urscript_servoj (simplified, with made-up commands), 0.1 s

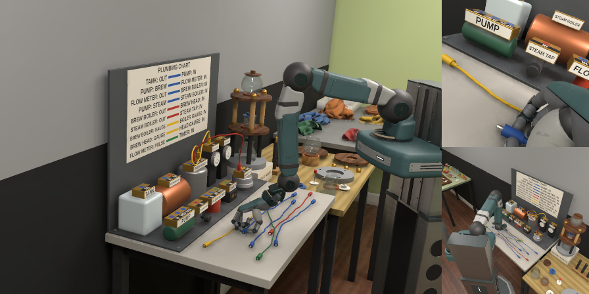R joints 12 70 116 -48 34, 528 -64 -4, 23 29 -93, 79 -61 0, 3, tips 18 33 106, 19 58 107, 7 44 67. Torso joints 779. Base. Camera 1060 1523 777, -25 -93 -27, -97 24 6
servoj([0.2028, 1.2301, 2.0241, -0.8458, 0.5851])
rq_move(246)
set_thumb([0.018, 0.033, 0.106])
set_index([0.019, 0.058, 0.107])
set_middle([0.007, 0.044, 0.067])
set_torso([0.779])
set_base([0.000, 0.000, 0.0000])

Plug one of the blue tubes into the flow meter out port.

servoj([0.2039, 1.1840, 2.0588, -0.8401, 0.5602])
rq_move(254)
set_thumb([0.018, 0.041, 0.102])
set_index([0.020, 0.050, 0.103])
set_middle([0.007, 0.045, 0.066])
set_base([0.000, 0.000, 0.0005])
